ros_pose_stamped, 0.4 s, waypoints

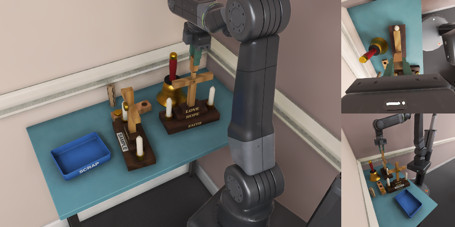R 476 -232 288, 0 0 -100, -92 39 0, 21. Camera -128 536 971, 49 -53 -70, -72 -70 3
pose: {position: {x: 0.4758, y: -0.2324, z: 0.2885}, orientation: {x: -0.554, y: 0.832, z: -0.001, w: 0.002}}
gripper: {position: 0.0208}

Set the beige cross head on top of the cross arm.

pose: {position: {x: 0.4741, y: -0.2322, z: 0.2755}, orientation: {x: -0.554, y: 0.833, z: -0.001, w: 0.002}}
gripper: {position: 0.0116}
